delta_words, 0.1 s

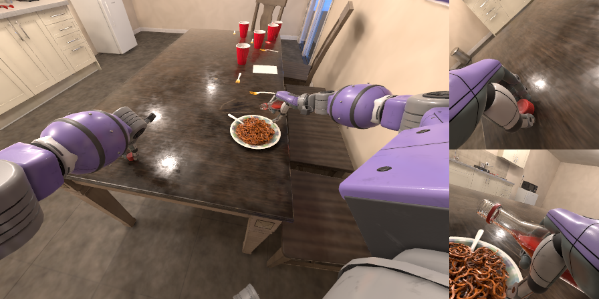R 193 434 603, -46 86 22, -46 -44 77, 11, tips 13 0 124, 19 29 100, 6 23 79, -7 22 77. L -344 480 389, 1 100 -1, 93 -1 -36, 20, tips 15 -32 124, 23 -66 125, 6 -67 125, -10 -43 56. Camera 505, 0 75 66, 100 0 0

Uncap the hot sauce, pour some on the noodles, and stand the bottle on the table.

R right 2 away 1 tipaway 1 tipright 2 close 3t499502501i500499499m501500493r501499491 L right 1 down 10 tipaway 0 close 15t501483495i499508498m500510496r500500500
